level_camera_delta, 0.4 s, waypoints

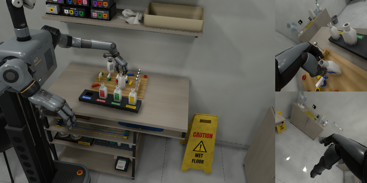R -269 616 630, 0 100 0, 99 0 -16, 96, tips 17 -13 122, 29 106 123, 6 107 125, -18 107 121. L -93 1055 1628, 1 100 0, -86 1 51, 34, tips 17 -21 123, 26 -71 125, 6 -72 124, -13 -40 66. Base. Camera 2051, 2 61 79, 100 -4 0

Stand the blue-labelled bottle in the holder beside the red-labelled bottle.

R500500500 L500509500501500501487t500495500i500508500m500508500r500500500 B500500500
